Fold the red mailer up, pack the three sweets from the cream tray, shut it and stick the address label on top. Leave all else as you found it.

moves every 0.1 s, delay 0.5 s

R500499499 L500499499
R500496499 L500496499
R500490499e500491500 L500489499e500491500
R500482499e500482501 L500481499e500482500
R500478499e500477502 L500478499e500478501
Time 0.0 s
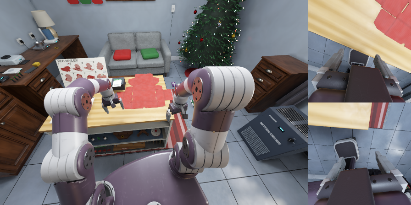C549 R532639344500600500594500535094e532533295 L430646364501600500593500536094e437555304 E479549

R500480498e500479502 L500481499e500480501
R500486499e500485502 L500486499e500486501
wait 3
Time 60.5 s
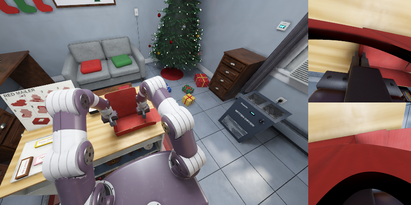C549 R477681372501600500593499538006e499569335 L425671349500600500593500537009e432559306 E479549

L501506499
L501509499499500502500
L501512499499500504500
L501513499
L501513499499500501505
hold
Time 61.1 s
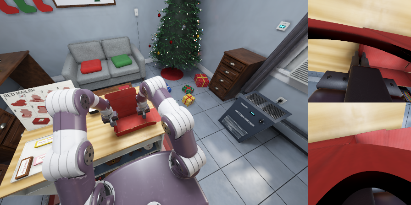C549 R477681371501600500593499538006e499569335 L425672349500600500593500537009e432559307 E479549

hold
hold
hold
L501514497499500500507
L501516496
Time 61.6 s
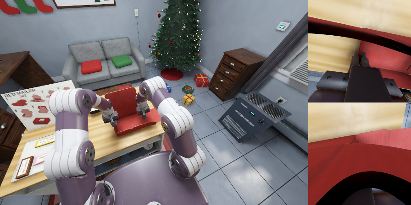C549 R477682372501600499593499538006e498570337 L425672350496600499593504537010e433560308 E479549

hold
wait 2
L502517496500500496508
L502518496501500493500
L502518496501500494500
hold
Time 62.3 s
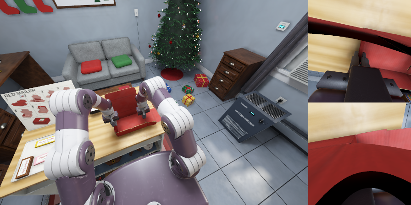C549 R477681372501600499593499538006e498570337 L424672350496600499593504537011e433560308 E479549

hold
hold
hold
L502517496501500494504
L502516496502500492500
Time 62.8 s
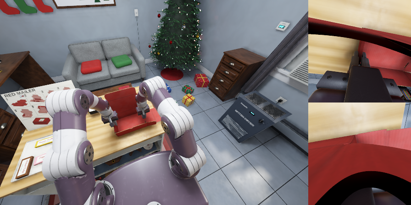C549 R477681372501600500593499538006e498570337 L425672350502600502593497536011e431560308 E479549

L501516496498499500500
L500516495495499507500
L501516496498500500500
L503516497502500491500
L501516496500500497500
L499516495496500507500
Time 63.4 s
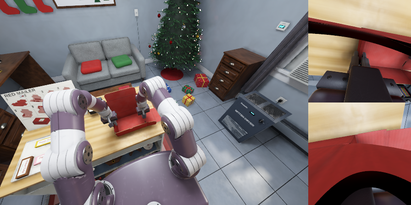C549 R477681372502600500593499538006e498569336 L425672350507600504593492536012e429560307 E479549

L501516496498500501500
L503516497502500492500
L501516496500500498500
L499516495496499508500
L499516496496500508500
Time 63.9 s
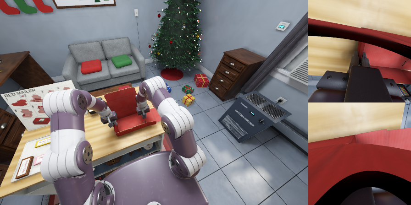C549 R477681372502600500593499538006e498569337 L425672350506600503593493537012e430560308 E479549

L500515496
L500515496499500501500
hold
hold
L501505497499501500490
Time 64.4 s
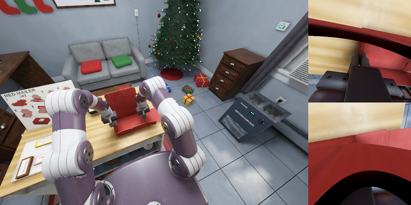C549 R477681372501600500593499538006e498570336 L424672350501600501593498537012e431560308 E479549

L501496499
L501494499
L502496498
L501504497
R499499499501500501512 L500510498
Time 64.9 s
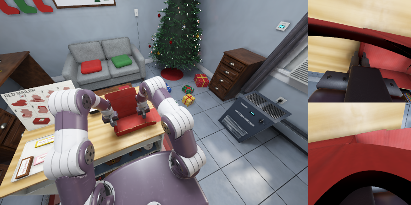C549 R477681372501600500593499538006e498570336 L424673349498600500593502537012e432560308 E479549

R492496501504501503500 L499509498
R485491501506502504519 L500507498
R479489498505502503500
R474489495504501502506
R471494497504500502500
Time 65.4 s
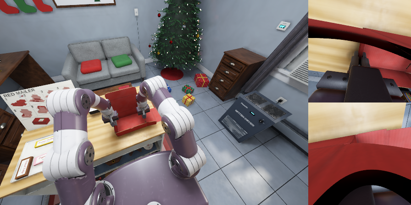C549 R477681372501600500593500538006e499569335 L425672349498600500593502537011e433559307 E479549

R472500501504500502500
R476504505503500502500
R482505508502500501500
R489504506
R494502503501500501500
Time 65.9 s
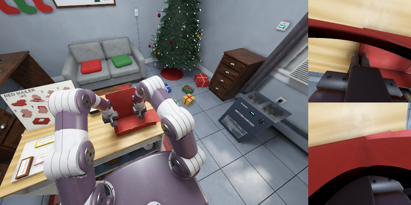C549 R469677372497600508594500535040e495566332 L425673349498600499593502536011e432560308 E479549

R496500502
R500499500500500500500
R516496486496500499500
R533494472493500497500
R544494469492500497500
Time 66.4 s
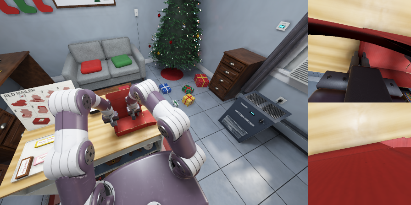C549 R458679374496599512594500535040e490570331 L425672349498600500593502536011e433560308 E479549

R547496475493500497496
R550498487494500497500
R553500500495499497484
R555501508496500498500
R555502510497500498487
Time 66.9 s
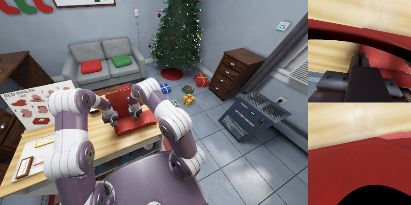C549 R466677367497600507594501535040e495564329 L425672349498600500593502536011e433560308 E479549

R551502504498500498500
R546502495497500498489
R537503477497500498500
R527504462497500498500
R513504457497500498500
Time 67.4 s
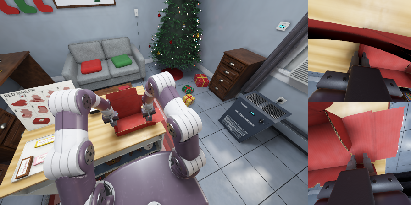C549 R490677365499600499594501535024e507561332 L425672349498600500593502536011e432560308 E479549

R500503460497500498500
R483503469
R470504482
R470503507
R477502528499500500500
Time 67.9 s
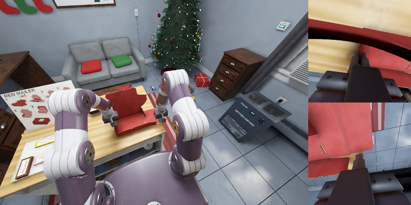C549 R512679356501600494594501535000e518558331 L425672349498600500593502536011e432560308 E479549

R484501536
R486500533
R479500527
R469500523
R463500514
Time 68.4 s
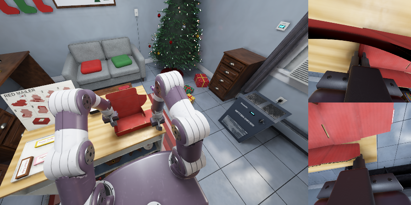C549 R502680349503600492594500535000e510560331 L425672349498600500593502536011e433560308 E479549

R461499503
R463499492
R468499484
R476500476
R483500473
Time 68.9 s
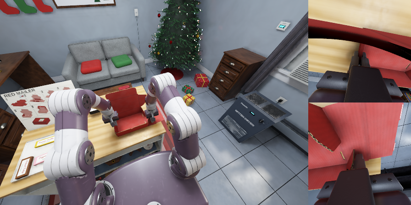C549 R492681363503600491594501535000e506565335 L425672349498600500593502536011e432560308 E479549

R490499481
hold
hold
hold
hold
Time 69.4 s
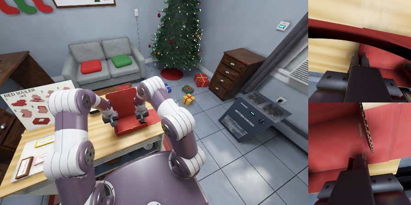C549 R475681358503600492594500535000e496567331 L425672349498600500593502536011e433560308 E479549

R507482514505500502500
R514465529511500504500
R516457535514500505500
R515462533515500505530
R511479523515500504500
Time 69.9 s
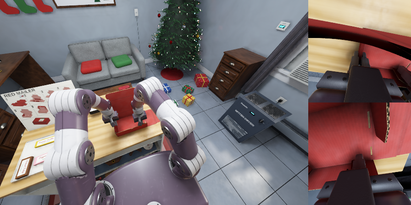C549 R473680354503600492594501535000e494566329 L425672349498600500593502536011e433560308 E479549

R506499512514500504527
R501517504509500503500
R500525500505500502500
R499519499
hold
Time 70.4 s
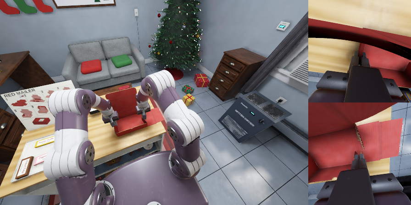C549 R479664368494599513594501535030e505553324 L425672349498600500593502536011e432560308 E479549

hold
hold
L500500499500500500500
hold
hold
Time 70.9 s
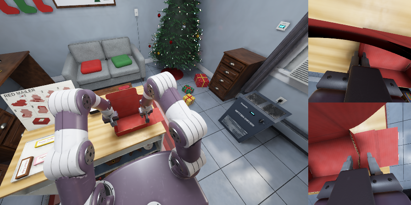C549 R480672370491597524594500535046e504558325 L425672349498600500593502536011e433560308 E479549

L500500499
L500499499
hold
hold
hold
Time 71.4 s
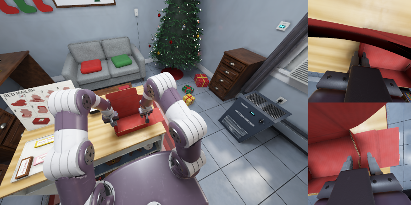C549 R481672370491597524594500535046e505557325 L425672349498600500593502536011e433560307 E479549

hold
R500500499500500500461 L501499499500500500507
R500501499499500499500
R500506500495500498500
R501511500490500496500
R500514501487500495500
R500517502487500495500
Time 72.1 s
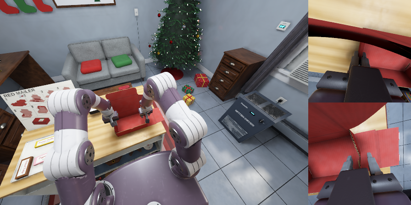C549 R481672370491597524594500535046e505557324 L425672349498600500593502536011e433560307 E479549

R500516501492500497500
R501514501
hold
hold
L500502499500501499510
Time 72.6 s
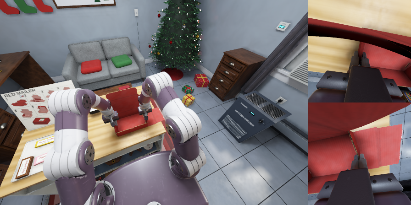C549 R480674371496599510594500535005e503560330 L425672350499600500593501536012e433560308 E479549

L500503499499502498494
L500503499499501499491
L499503500499500500487
hold
L499502500499501501500
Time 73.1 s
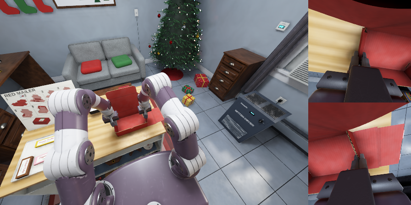C549 R480675371498600506594500535005e502562333 L425672350499600500593501536017e432560308 E479549

hold
hold
hold
hold
L500499501500501500510
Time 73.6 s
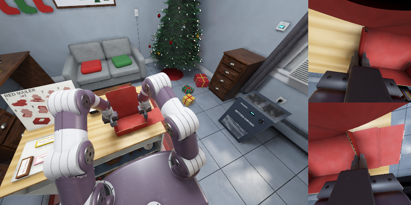C549 R480675372498600506594500535005e501563333 L425673349500600500593500536012e432560309 E479549

L501496501500501499494
L500496501500501500493
R500511498 L499497501499501502485
hold
hold
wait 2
